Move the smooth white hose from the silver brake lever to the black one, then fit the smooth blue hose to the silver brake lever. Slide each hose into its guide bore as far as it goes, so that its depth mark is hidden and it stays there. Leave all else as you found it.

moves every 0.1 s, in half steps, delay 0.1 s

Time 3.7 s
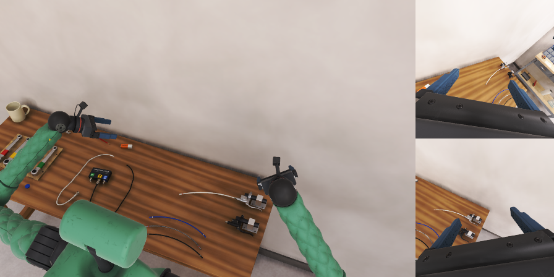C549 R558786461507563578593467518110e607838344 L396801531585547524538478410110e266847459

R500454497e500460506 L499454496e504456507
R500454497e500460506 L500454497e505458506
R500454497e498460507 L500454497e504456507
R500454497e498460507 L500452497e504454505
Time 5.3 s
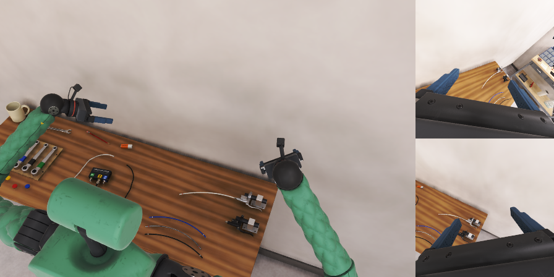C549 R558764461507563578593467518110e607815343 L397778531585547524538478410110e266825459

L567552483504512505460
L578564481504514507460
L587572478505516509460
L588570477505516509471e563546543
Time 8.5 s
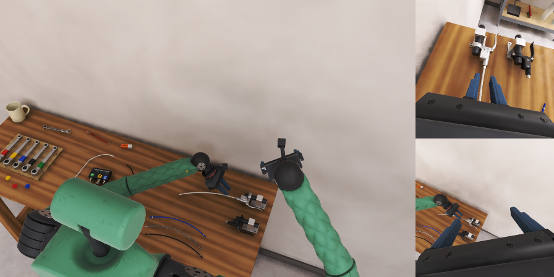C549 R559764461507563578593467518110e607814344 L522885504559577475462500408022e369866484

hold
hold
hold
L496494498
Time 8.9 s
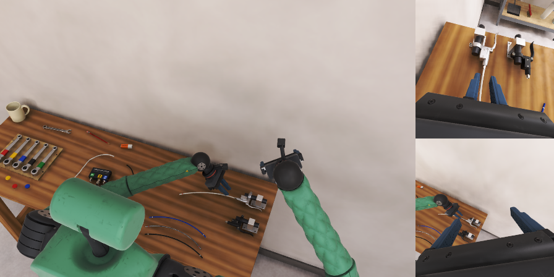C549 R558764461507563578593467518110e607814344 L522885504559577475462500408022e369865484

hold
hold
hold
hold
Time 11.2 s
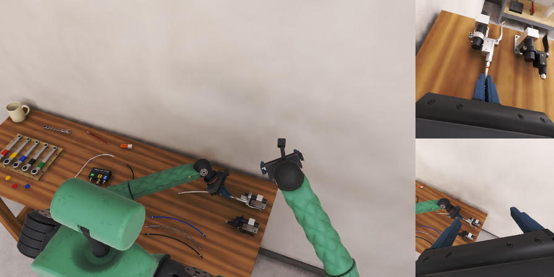C549 R559764461507563578593467518110e607814344 L522896505559577476462500407003e367868481

L464482504
R497498497 L469468492
L477444467
L479430444
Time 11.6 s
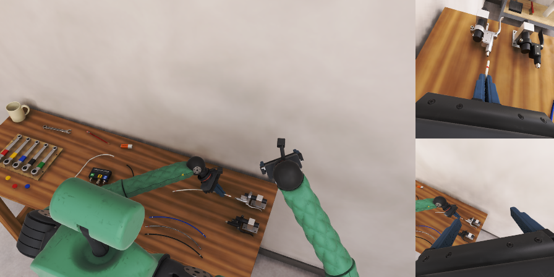C549 R558764461507563578593467518110e607814344 L516893505559577476463500407003e363868482

L474442420
L468470404500500500500e475518477
L467496400e474528464
L470512410
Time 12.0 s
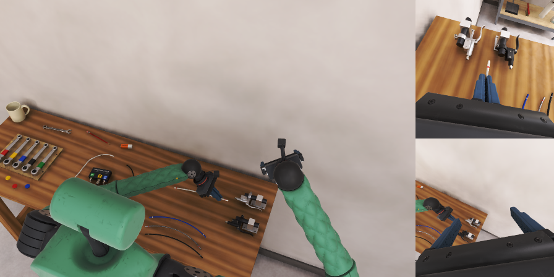C549 R559764461507563578593467518110e607814344 L511883491559577476463500407003e357868480

L478534434
L485550455
L491554474
L493550482
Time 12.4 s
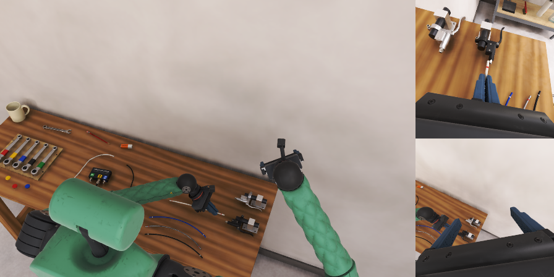C549 R558764461507563578593467518110e607815344 L506889477559577476463500407003e351873473

L495528491
L496508495
hold
hold
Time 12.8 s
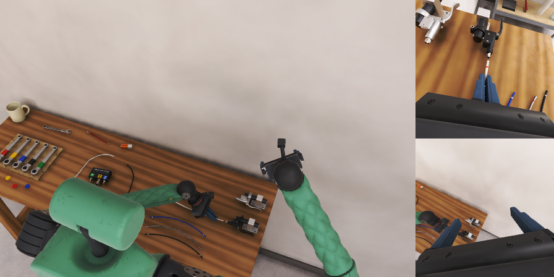C549 R558764461507563578593467518110e607815344 L506896474559577476463500407003e349875470

L502498499
L506498498
L507498496
L507498496
L509498495
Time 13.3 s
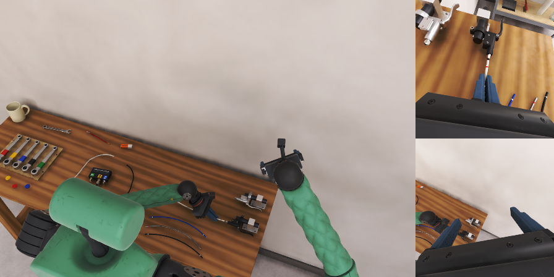C549 R559764461507563578593467518110e607815344 L507896474559577476463500407003e351876470

L510496494
L512496492
L512498492
L515498493
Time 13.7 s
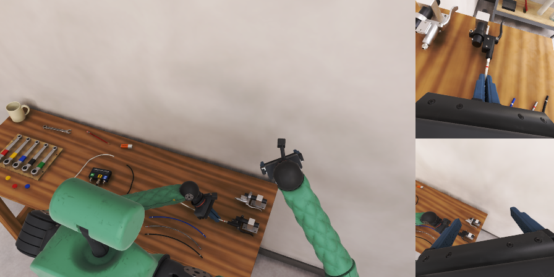C549 R558764461507563578593467518110e607814344 L509896473559577476463500407003e353876470

L515496493
L513496491
L512498492
hold
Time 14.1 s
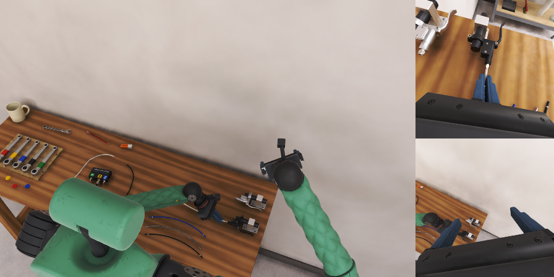C549 R558764461507563578593467518110e607814344 L513896472559577476463500407003e356877470

hold
hold
hold
L499498498
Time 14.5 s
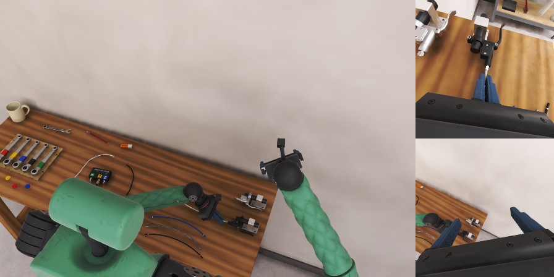C549 R558764461507563578593467518110e607815344 L513896472559577476463500407003e357877470

L494498500500500500518
hold
hold
hold
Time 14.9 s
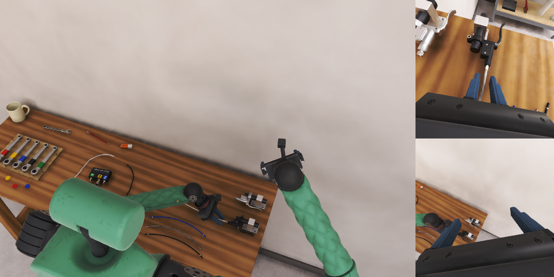C549 R559764461507563578593467518110e607815343 L513897471559577476463500407021e357877470

L496492501
L490472503
L481450503500502500500
L461442494500512500500e485482523
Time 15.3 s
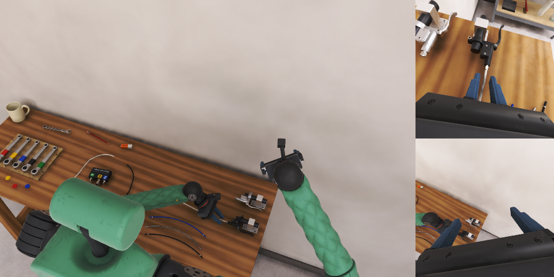C549 R559764461507563578593467518110e607814344 L512893472559577476463500407021e356876471

R496496498 L444452484501522502500
L431476475503532503500
L432496469503536503500
L430510468503538503500
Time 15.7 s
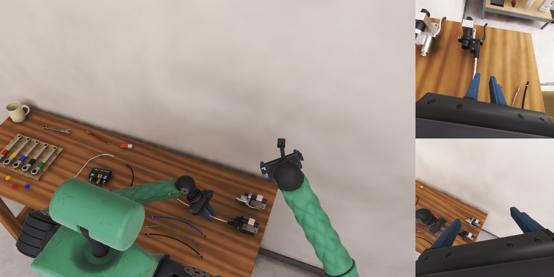C549 R558764461507563578593467518110e607815344 L501886469553578468448501415021e350872475

L436510468501536504500
L445508473501530504500
L459506480500524503500
L475502490
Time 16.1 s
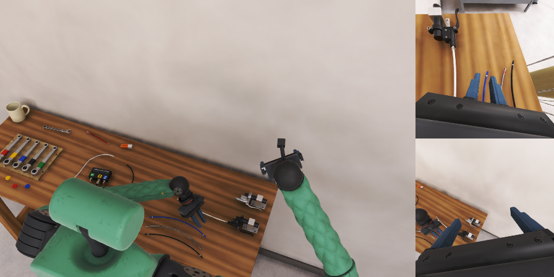C549 R558764461507563578593467518110e607815344 L488888463542580457429500430021e341867479

hold
L496498498500502500500
L499498498
hold
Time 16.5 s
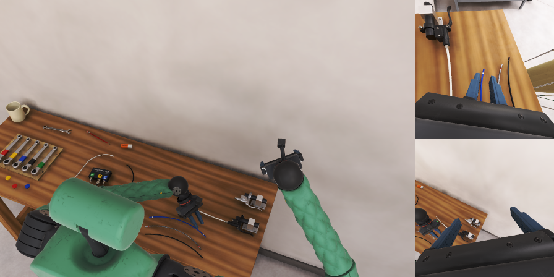C549 R558764461507563578593467518110e607815344 L487889462541580456427500432021e340866479

L499502498500498500500
L502522496500494500500
L505546493500490500500
L506556492500490500500
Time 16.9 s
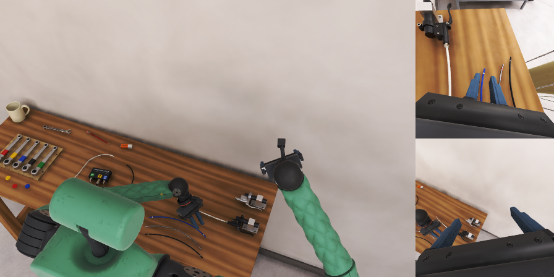C549 R558764461507563578593467518110e607815344 L488893462542580458429500429021e340868477

L503554495500492500500e504522473
L500538497502496499500e504518480
L499524498
L498510501
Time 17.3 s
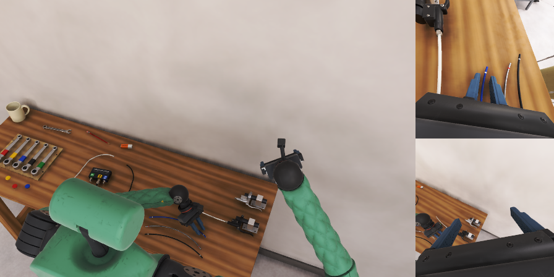C549 R558764461507563578593467518110e607815344 L489902461544580459432500427021e340871473

hold
L499500498
L499500498500500500478
hold
hold
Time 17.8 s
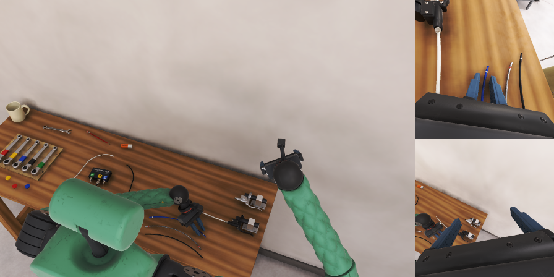C549 R558764461507563578593467518110e607815344 L489903461544580459432500427021e339871473

hold
hold
hold
L499482498
L499462498
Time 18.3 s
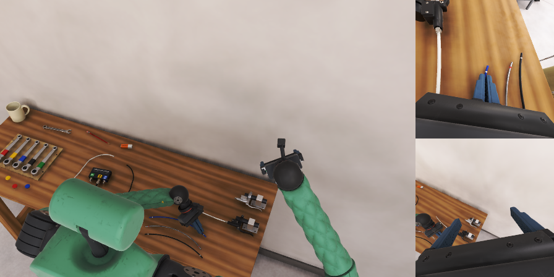C549 R558764461507563578593467518110e607815344 L489902461544580459432500427003e340871473

L503436503
L502420506
L506400510
L509392516500498500500
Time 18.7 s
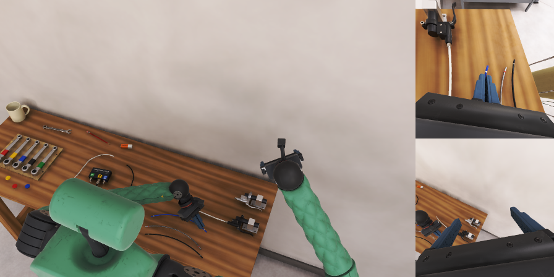C549 R559764461507563578593467518110e607815344 L490890462544580459432500427003e341869477

L523396533500494500500
L534412552500488500500e551478535
L548440575500480500500
L557468588499474498500
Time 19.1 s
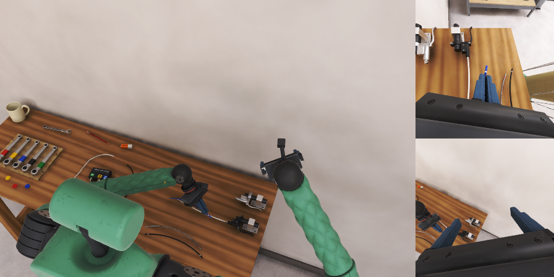C549 R558764461507563578593467518110e607815344 L497869473547580463438500421003e351862486

L561488596500472500500
L562496597502472499500
L562510594502472499500
L559526591502474499500e558502500
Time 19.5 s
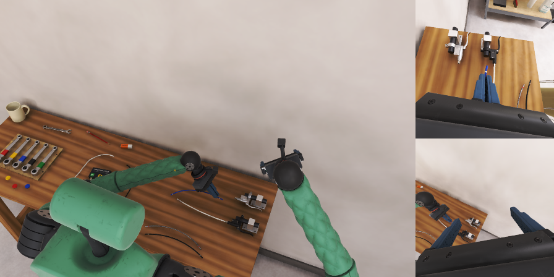C549 R559764461507563578593467518110e607815344 L509868490552580471452499412003e358860489

L548556572502482499500
L534578550502490499500
L523586530
L514572517
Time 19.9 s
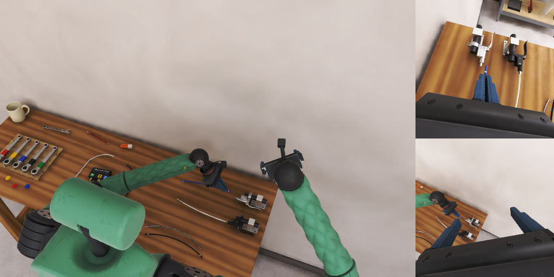C549 R559764461507563578593467518110e607814344 L518881504555580477462499407003e367862488

L505560506
L501546502
L499526498
L499508498
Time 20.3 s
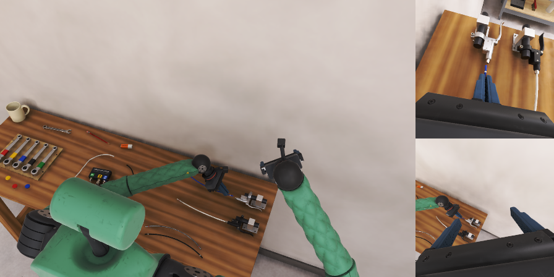C549 R558764461507563578593467518110e607814344 L520892506556580477462500407003e368865485

hold
hold
L499496493
L501496492
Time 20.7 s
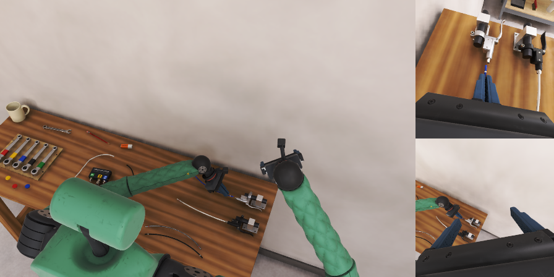C549 R558764461507563578593467518110e607814344 L520893506556580477462500407003e368865485

L503496492
L505496493
L508496494
L509498495
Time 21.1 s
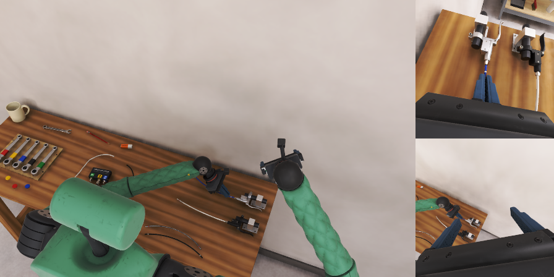C549 R558764461507563578593467518110e607814344 L522893504556580477462500407003e369865484

L507496496
hold
hold
hold
L505496496
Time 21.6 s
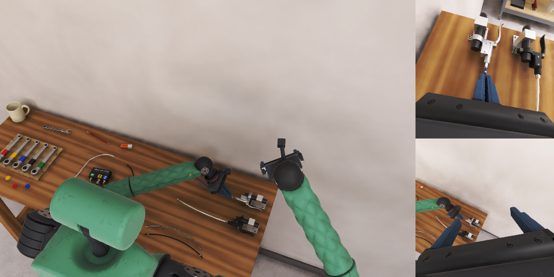C549 R558764461507563578593467518110e607814344 L523893504556580477462500407003e371865484

L510496494e525506495
L516496491
L518498490
L518496490
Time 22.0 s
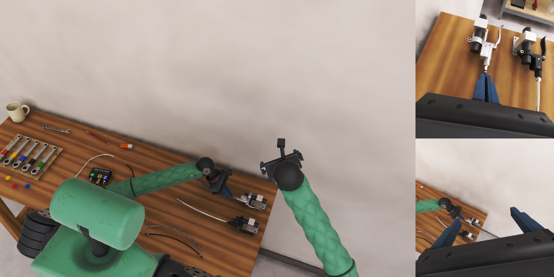C549 R558764461507563578593467518110e607815344 L525893503555580477462500407003e373866484

L512496490
L506494492
hold
hold
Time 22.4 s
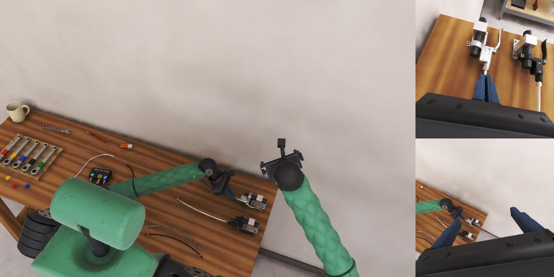C549 R558764461507563578593467518110e607814344 L527893502555580478463500407003e375866484

hold
L497494497
L495494497499500498527
L493496498
hold
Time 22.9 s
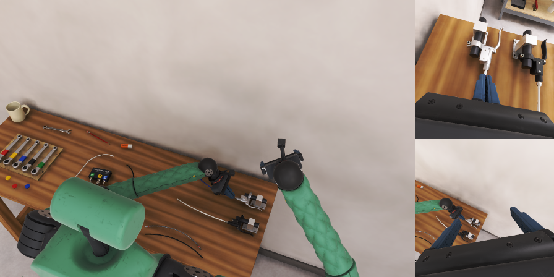C549 R559764461507563578593467518110e607814344 L527893502555580478462500407003e375866484

hold
hold
hold
L497492500
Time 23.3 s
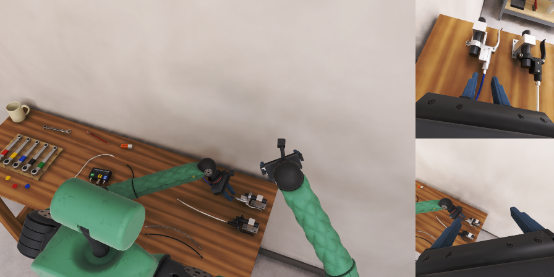C549 R558764461507563578593467518110e607814344 L527893502556580477462500407030e374866484

L491470502
L481446506502500499500
L465422511499500493500
L455410515497500490500
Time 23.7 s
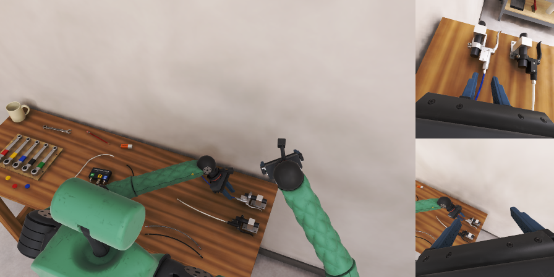C549 R559764461507563578593467518110e607814344 L525886503556580478463500407030e371864486

L455418515495500488500e469490510
L467440510495500491500e483494504
L483466504
hold
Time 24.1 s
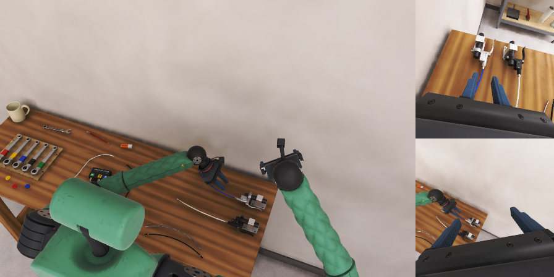C549 R558764461507563578593467518110e607815344 L517873506561575476463500407030e365862487

L499498498
hold
hold
hold
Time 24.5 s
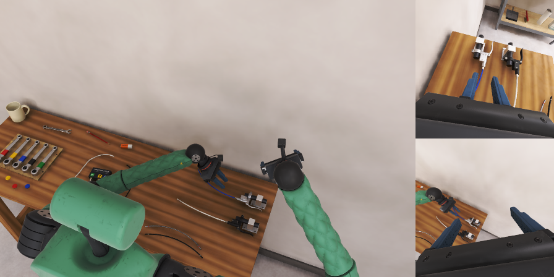C549 R559764461507563578593467518110e607814344 L517871506561575475463500407030e365862488

hold
L494496500
hold
hold
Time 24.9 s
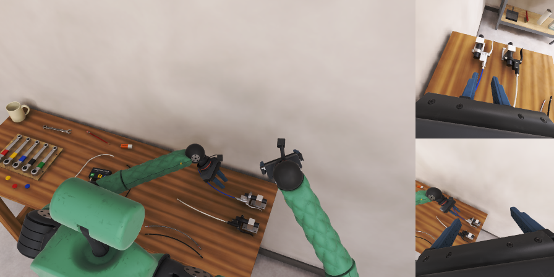C549 R558764461507563578593467518110e607814344 L517871506562575475463500407030e364862488

hold
hold
hold
hold
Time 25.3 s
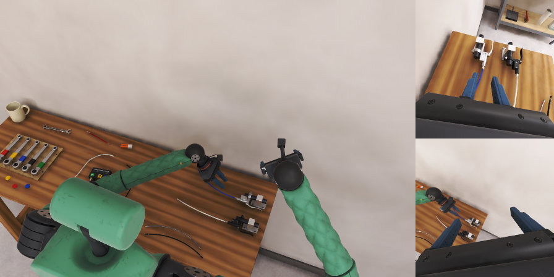C549 R558764461507563578593467518110e607814344 L517871506562575475463500407030e364862488

hold
hold
hold
hold
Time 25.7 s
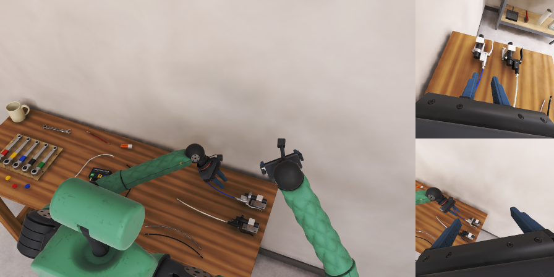C549 R558764461507563578593467518110e607814344 L517871506562575475463500407030e364862488

done
